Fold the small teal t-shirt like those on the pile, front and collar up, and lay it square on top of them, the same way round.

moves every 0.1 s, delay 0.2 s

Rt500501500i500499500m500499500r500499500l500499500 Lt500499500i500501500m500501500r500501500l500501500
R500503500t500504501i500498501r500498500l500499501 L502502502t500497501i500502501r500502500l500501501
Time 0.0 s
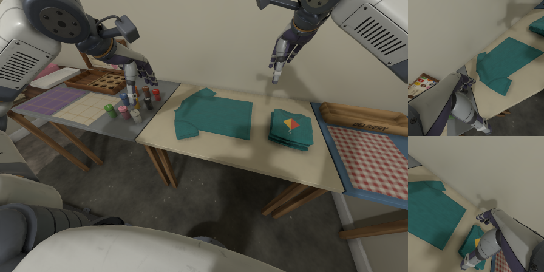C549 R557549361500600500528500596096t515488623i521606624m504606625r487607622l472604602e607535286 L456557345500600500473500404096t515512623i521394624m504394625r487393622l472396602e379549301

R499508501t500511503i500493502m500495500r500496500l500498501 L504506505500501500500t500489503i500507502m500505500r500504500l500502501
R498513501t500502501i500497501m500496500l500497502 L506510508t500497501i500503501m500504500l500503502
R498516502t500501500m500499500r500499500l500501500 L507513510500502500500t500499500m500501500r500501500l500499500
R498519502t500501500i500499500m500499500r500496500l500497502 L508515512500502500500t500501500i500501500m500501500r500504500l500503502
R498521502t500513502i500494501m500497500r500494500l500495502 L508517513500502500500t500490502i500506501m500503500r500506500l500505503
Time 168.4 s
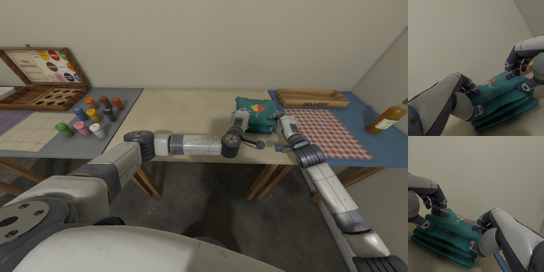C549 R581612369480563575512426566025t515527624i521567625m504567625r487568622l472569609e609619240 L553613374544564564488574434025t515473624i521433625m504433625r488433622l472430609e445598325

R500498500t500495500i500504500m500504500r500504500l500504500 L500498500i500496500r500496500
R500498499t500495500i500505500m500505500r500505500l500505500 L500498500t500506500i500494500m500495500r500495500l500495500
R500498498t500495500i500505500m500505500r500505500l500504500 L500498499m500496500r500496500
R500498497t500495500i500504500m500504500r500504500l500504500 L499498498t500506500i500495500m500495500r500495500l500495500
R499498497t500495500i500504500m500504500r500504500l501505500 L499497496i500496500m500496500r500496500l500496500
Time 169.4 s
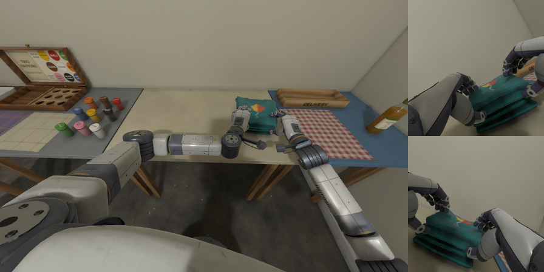C549 R580610367480563575512426566053t515513624i521581625m504581625r487581622l472584609e610619238 L552610371544564564488574434053t515487624i521419625m504419625r488418622l473416609e444598325

hold
hold
R500498497i500501500m500501500r500501500l500501500 L499497496i500499500m500499500l500499500
R500496494t500499500i500502500r500502500 L498494492t500502500i500498500m500498500r500499500l500498500
R500494491m500501500l500501500 L497492489
R500493491t500498500m500502500l500501500 L496491489t500502500i500498500m500498500r500498500l500498500
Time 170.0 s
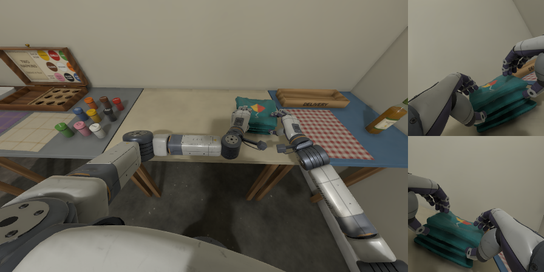C549 R580609366480563575512426566055t515512624i521582625m504582625r487582622l473585609e610619237 L552610370544564563488574434055t515488624i521418625m504418625r488418622l472416609e444598325

R501492490i500501500r500501500 L495490490r500498500
R501491490t500498500i500502500m500502500r500502500l500502500 L494489492t501502500m500498500r500498500e495494503
R502490490498499500500l500501500 L493489496498502501500i500499500
R502489491497499500500m500502500l500501500 L491488499496503503500t500502500i500498500r500498500l501499500
R503488491495498499500t500499500i500501500m500501500e522478499 L489487501494504504500m500499500
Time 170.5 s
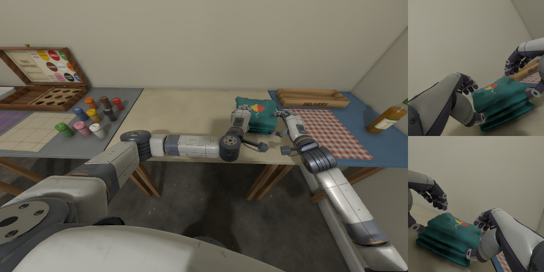C549 R580606361480563575512426566059t515510624i521584625m504584625r487584622l472587609e613618234 L550605365544564563488574434059t515490624i521416625m504416625r487415622l472413609e442597325

R503487491493498499500t500498500i500501500m500501500r500501500l500501500 L488486501493505504500t500502500m500498500l500498500
R506486491492497499500i500501500m500501500l500501500 L486486502493505504500t500501500i500499500r500499500l500499500
R508486491491497499500t500498500i500502500m500502500r500502500l500502500 L484486502493505504500t500502500i500498500r500498500l500499500
R510486490491497498500 L482486502493505504500
R510485491491497498500t500498500i500502500m500502500r500502500l500501500 L481485502493506505500t500502500m500498500l500499500e476477503
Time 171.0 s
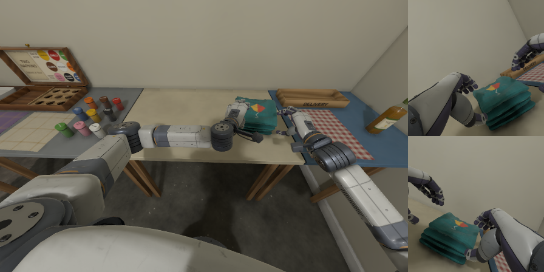C549 R582600356478570568509432573063t515508624i521586625m504586625r487586622l472589609e623607233 L544599365544572554479566428064t515493624i521414625m504413625r487413622l472410609e435590328

R511485491491497499500 L479486501493506505500i500499500r500499500e475475502
R513485492491497499500t500498500i500502500m500502500r500502500l500502499 L477486502493505505500i500499500r500499500l500498499e474476500
R515486493491497498500i500501500 L476488502493505504500t500501500i500499500r500499500e475477498
R516486494492497498500i500502500r500502500l500502499 L476488502493505504500t500502500i500498500m500499500r500498500
R517486494492497499500t500499500i500501500l501500500 L475489502493505504500
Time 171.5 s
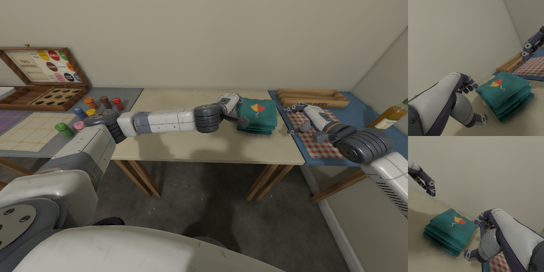C549 R587593351477580555503444583068t515505624i521588626m504588625r487589622l472590609e633591232 L534592365542581540467555423068t515495624i521412625m504411625r487411622l473411609e423579329

R517487495492498499500t500498500i500501500m500501500 L474489502493505504500m500498500l499496499
R517488496492498499500 L474490502494505504500
R516489497493498499500i500501500m500502500r500501500l500502500 L475491502494504504500t500501500i500499500r500499500l499496499
R516489498494497499500 L476493501494504503500l500498499
R516490498494498499500t500499500i500501500r500501500 L477493501495504503500t500502500i500499500m500499500r500499500l500498499
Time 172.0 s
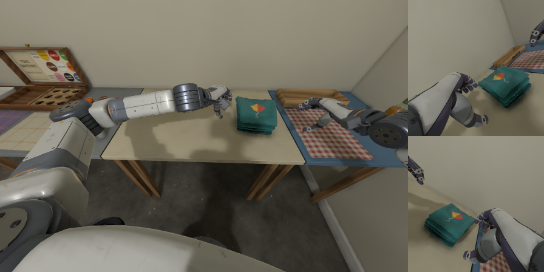C549 R596586348477588542498456590071t515503624i521590626m504590625r487590622l473591608e637580232 L521586366539588527456543421071t515496624i521410625m504410625r487410622l473409609e409569326

R515491499494498499500 L479494501496503503500t500501500i500499500r500499500
R513492499495499499500t500499500i500501500m500501500r500501500l499502499 L481495502496503503500t500501500
R511494500496499499500 L483497502496503502500
R510495500497499499500 L486497501497502502500
L491498501e494494496
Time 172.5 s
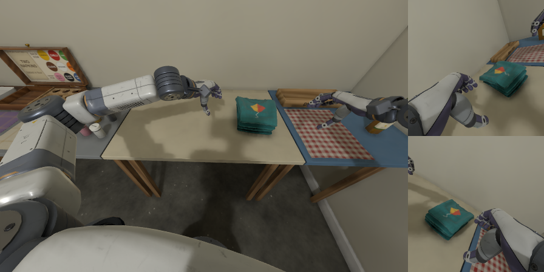C549 R603581346477592532494466594074t515502624i521591626m504591625r487591622l473591609e638576234 L510583366535592517449534421074t515498624i521409625m504409625r487408622l473409609e400563321

R502499500499500500500 Le496496498
hold
hold
hold
hold
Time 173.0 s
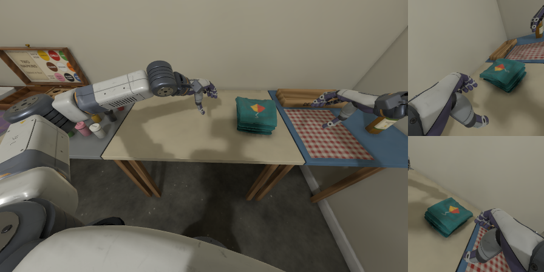C549 R606580346477593529493469595074t515502624i521591626m504592625r487592622l473590609e638575236 L506583366534593514447531421074t515498624i521409625m504409625r487408622l473409609e397561319

hold
hold
hold
hold
hold
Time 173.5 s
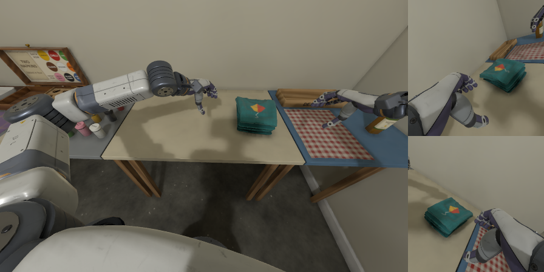C549 R606580346477593529493469595074t515502624i521591626m504592625r487592622l473590609e638575235 L506583366534593514447531421074t515498624i521409625m504409625r487408622l473409609e397561319

hold
hold
hold
hold
hold
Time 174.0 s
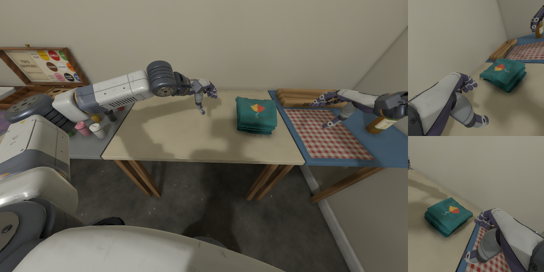C549 R606580346477593529493469595074t515502624i521591626m504592625r487592622l473590609e638575235 L506583366534593514447531421074t515498624i521409625m504409625r487408622l473409609e397561319

done
